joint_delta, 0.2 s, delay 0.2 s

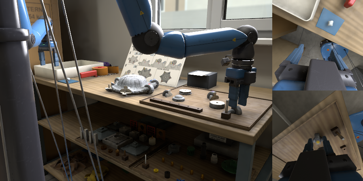R joints 55 14 83 0 -97 73, 335 -574 49, 0 0 -100, -80 60 0, 36. L joints 29 10 101 0 -111 -29, 438 414 120, 0 0 -100, 0 -100 0, 94. Torso joints 734. Base. Camera -498 -594 296, 87 43 -25, 44 -90 -1

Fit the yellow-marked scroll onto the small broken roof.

R499499494499509502493 B500500500
